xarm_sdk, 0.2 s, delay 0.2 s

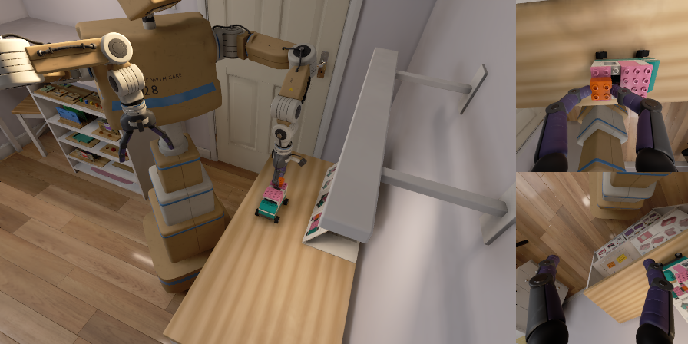R 283 -123 1081, 0 0 -100, 0 100 0, 126, tips 0 -74 146, 0 74 147. L 418 293 904, 0 2 -100, 62 -78 -2, 24, tips 0 20 145, 0 -22 146. Base. Camera 1023 -150 1660, -62 36 -70, 46 89 5
right.set_servo_cartesian([282.8, -122.6, 1081.0, -179.9, -0.1, -180.0])
right.set_gripper_position(850)
right.move_thumb(0.0, -74.4, 146.1)
right.move_index(0.0, 73.7, 146.7)
left.set_servo_cartesian([417.8, 292.7, 903.6, -178.8, -0.6, 38.3])
left.set_gripper_position(165)
left.move_thumb(0.0, 19.6, 144.9)
left.move_index(0.0, -21.5, 146.0)
base.move(0.0, 0.0, 0.0)

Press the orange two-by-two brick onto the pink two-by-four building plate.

right.set_servo_cartesian([283.2, -123.2, 1080.7, -179.9, -0.1, -180.0])
right.move_index(0.0, 73.6, 146.8)
left.set_servo_cartesian([417.3, 293.0, 894.5, -178.8, -0.5, 38.3])
left.set_gripper_position(66)
left.move_thumb(0.0, -7.7, 131.3)
left.move_index(0.0, 20.7, 122.1)
base.move(-0.2, 0.1, 0.0)
